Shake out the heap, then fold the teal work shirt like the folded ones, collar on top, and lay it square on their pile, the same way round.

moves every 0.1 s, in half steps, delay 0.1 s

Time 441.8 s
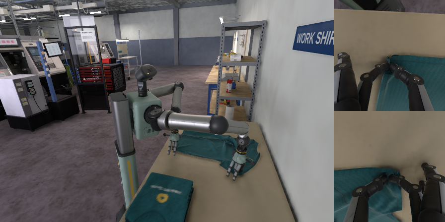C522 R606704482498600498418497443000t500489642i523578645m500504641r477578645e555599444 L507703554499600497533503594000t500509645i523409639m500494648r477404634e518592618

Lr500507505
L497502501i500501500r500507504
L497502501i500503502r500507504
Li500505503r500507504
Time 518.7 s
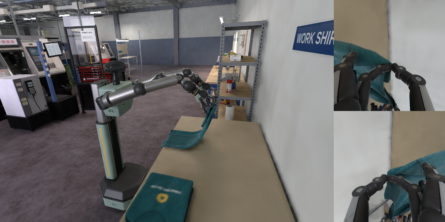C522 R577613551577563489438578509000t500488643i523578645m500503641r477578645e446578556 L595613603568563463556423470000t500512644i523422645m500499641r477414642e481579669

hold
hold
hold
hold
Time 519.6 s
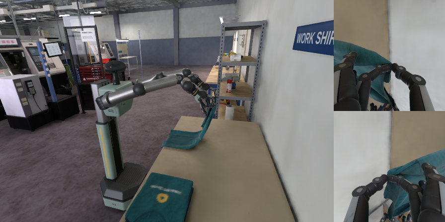C522 R576614551577563489437577509000t500488643i523578645m500503641r477578645e446578555 L593614604568563463556423470000t500512644i523422645m500499641r477414642e482579671

R465534512501500504500 L464534514503500505500
R460534514501500504500 L457536516503500505500
R458534514502500507500 L457534516503500505500
R457532516502500507500 L457532516503500505500
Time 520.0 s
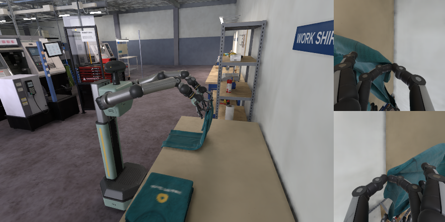C522 R567623554574567490434575510000t500488643i523578645m500503641r477578645e441579544 L585623607566567464559425469000t500512644i523422645m500499641r477414642e485578686

R457530516500500506500 L455532517503500505500
R455528515500500506500 L453528516
R453524516501498504500 L453522516501502503500
R450520518m500469478 L450520518
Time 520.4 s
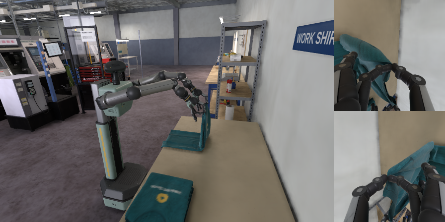C522 R559629557571569490431572510000t500488643i523578645m500503641r477578645e438580538 L576629610564568465560427468000t500512644i523422645m500499641r477414642e485579694

R448516517t500527484 L448518517501502503500
R449514515500498500500 L448516517
R449516515 L450514518500502500500
R448516517502496501500t500528484m500468478 L450514518500504500500
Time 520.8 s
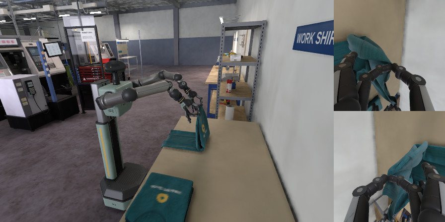C522 R548633560571569491431572509000t500488644i523578645m500504642r477578645e433580531 L565633613563569465561428467000t500512644i523422645m500499641r477414642e485579703

R450514520e479500479 L448514519e494498532
R448514517500498500500m500468477 L448516519500502500500
R448514517498496499500t500528483 L450514518500504500500
R450518518499496497500m500467476 L450516518499504497500
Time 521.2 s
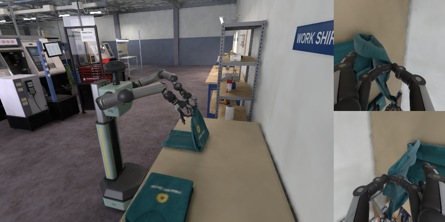C522 R536637565572569493431572507000t500489644i523578645m500504642r477578645e426581523 L553637617562569463559427465000t500512644i523422645m500499641r477414642e483580714

R451520516501496496500 L450518518497504497500
R451520516501496496500 L450520518499504497500
R448518517499496496500 L448518517499504497500
R451518516499494496500 L450518518497506497500
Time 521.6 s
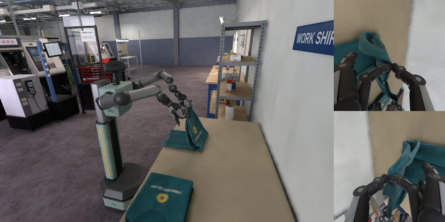C522 R525641568574567495434575505000t500489644i523578645m500504642r477578645e421584518 L542641621563567460556425465000t500512644i523422645m500499641r477414642e482582722

R451520516499494496500 L450520518497506497500
R451522516499496496500 L452524518497504495500e493510527
R453526516499496496500 L453526516497504495500
R455528517499494496500e484514484 L453528515497506497500
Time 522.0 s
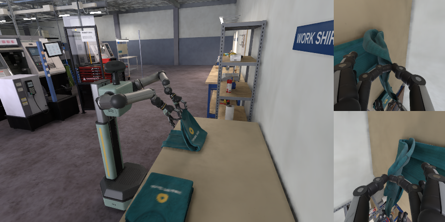C522 R516645571577564497436577503000t500489644i523578645m500504642r477578645e417586514 L533646624564564457553423465000t500512644i523422645m500499641r477414642e481584728

R455530515499494496500e482516484 L455530515497506497500
R456532513500496494500e484520484 L457532516497504495500
R458534514500496494500 L458534514497504495500
R460534514500494494500 L460534514497506495500
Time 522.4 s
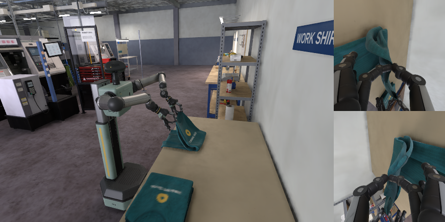C522 R505654575580560500440580500000t500489644i523578645m500504642r477578645e413591510 L523654627564560452549420464000t500512644i523422645m500499641r477414642e479590735

R463536511499496496500 L464534514495506494500
R470530509501496496500 L469530511
R479520508 L479522508499502497500
R486510504501498498500 L489510503
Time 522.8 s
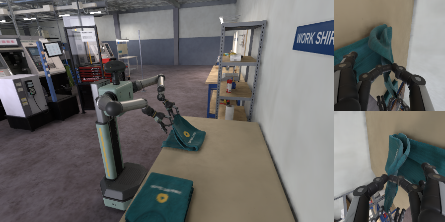C522 R499660577581558503442581499000t500489644i523578645m500504642r477578645e410596507 L516661630564557450545418465000t500512644i523422645m500499641r477414642e478596740

hold
hold
L497498501
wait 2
R500498500 L498496499
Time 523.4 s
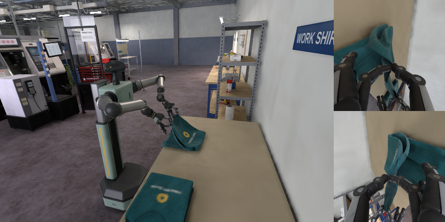C522 R498661577582558503442582499000t500489644i523578645m500504642r477578645e409597507 L516661630564557449545418465000t500512644i523422645m500499641r477414642e478597740

R503498499 L501496498
hold
hold
L498498499
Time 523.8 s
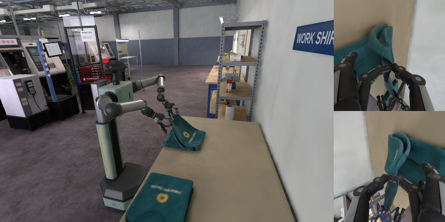C522 R499661577582558503442582499000t500489644i523578645m500504642r477578645e409597507 L516661629564557449545418465000t500512644i523422645m500499641r477414642e478596740

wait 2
L496500499501494503500
L496500499503486505500
L497498497502480507500
L497496495504472508500
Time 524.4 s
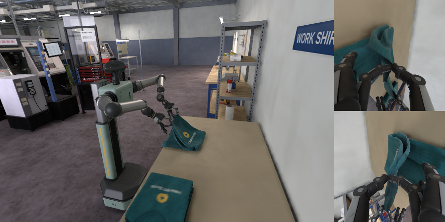C522 R499661577582558503442582499000t500489644i523578645m500504642r477578645e409597507 L516661629566559453548419466000t500511644i523422645m500499641r477414642e480595735

L497496495506470508500e527452395
L497496495506470508500
L497496497506474508500e510460417
L496496499505480506500
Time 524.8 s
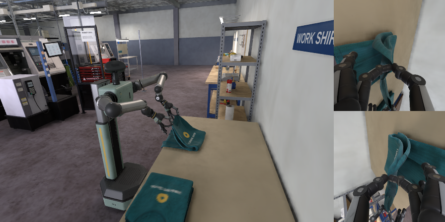C522 R499661576582558503442582499000t500489644i523578645m500504642r477578645e409597507 L516661628570564469560424475000t500512644i523422645m500499641r477414642e485586717

R497498503498500499500
hold
R499498504
hold
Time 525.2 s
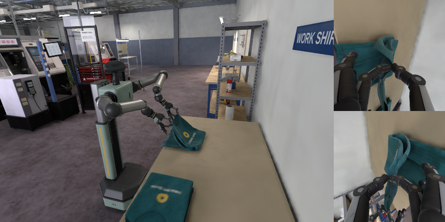C522 R499661576582558503442582498000t500489644i523578645m500504642r477578645e410597507 L516661628570567476563426479000t500512644i523422645m500499641r477414642e485582709

hold
hold
hold
hold
R507486498499502502500 L507486498500498500500e493476496
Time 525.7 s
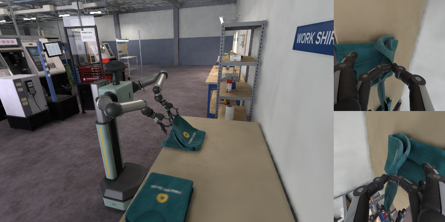C522 R499661577582558503442582498000t500489644i523578645m500504642r477578645e410597507 L516661628570567476563426479000t500512644i523422645m500499641r477414642e485582709

R515472492501504504500 L516472495e485458493
R525458487502506507500 L526460490e487464502
R534450486501508509500 L534454486501500503500
R543448484499508510500 L541450484
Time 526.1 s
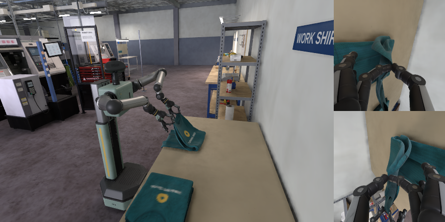C522 R504654574579561500439579501000t500489644i523578645m500504642r477578645e411593509 L521655626570567477564426479000t500511644i523422645m500499641r477414642e483575708

R545452483499508510500 L545454485
R548456482501510511500e528464530 L550456482
R550458482501510511500 L550460482501500503500
R552462483499510508500 L552462483
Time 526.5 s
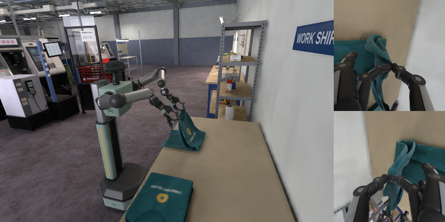C522 R514645570574567495433574505000t500489644i523578645m500504642r477578645e416585514 L532645622570568477565427479000t500511644i523422645m500499641r477414642e482573708

R554466483499510504500 L554464482499500502500
R555468484499510502500 L554468482501500503500
R556470482501510503500 L556472482501500503500
R557474480501510503500 L557476480499500502500
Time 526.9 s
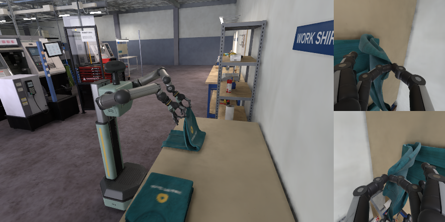C522 R527638566571570490431571510000t500489644i523578645m500504642r477578645e423580521 L544638618568570478567429478000t500511644i523422645m500499641r477414642e482572705

R559480481501510503500 L559480479499500502500
R559488481499510502500 L559488481501500503500
R561494480499510502500 L561496480501500504500
R561500480499510502500e541502549 L563500480
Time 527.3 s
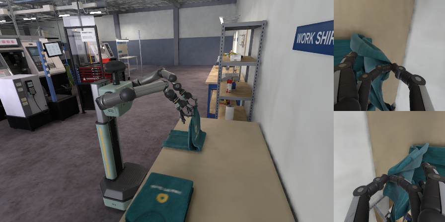C522 R543635560567572484430569517000t500489644i523578645m500504642r477578645e433580531 L560635613565573479569431477000t500511644i523422645m500499641r477414642e483574696

R560504481501508503500e542502553 L561504480499500502500
R560506481501508503500e543512556 L559508481
R559510481499508502500m500466476 L559510481502500501500
R557514480499508502500 L559514481501500503500
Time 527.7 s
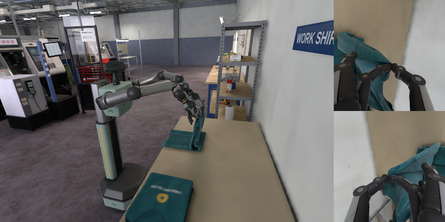C522 R555637557564574481429567521000t500489644i523578645m500505642r477578645e439580539 L572637609564574479570432477000t500511644i523422645m500499641r477414642e484577688

R557520480501506503500 L557520480501500503500
R549532484 L549532484501500503500
R542538486499500502500m500466475 L542540486501498503500
R531534489499500502500 L530538491501498503500
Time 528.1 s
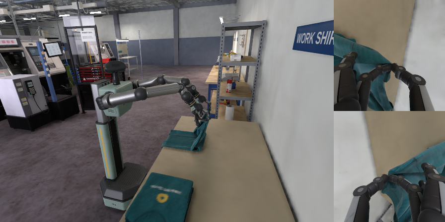C522 R569644552561576480427564524000t500489644i523578645m500504643r477578645e450588557 L586645605561576480573435476000t500511644i523422645m500499641r477414642e483588666

R519524493t500528483 L519526493e479554422
R505512497 L504510499e484534453
hold
R491498501
